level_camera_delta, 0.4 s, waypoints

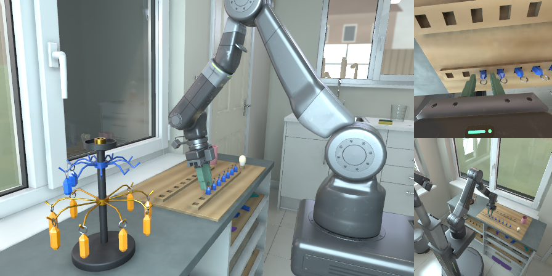R 9 329 888, 23 97 -11, 42 0 91, 32. Base. Camera 381, 1 19 98, 100 -3 0

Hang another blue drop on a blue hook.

R504516498500499500468 B500500500
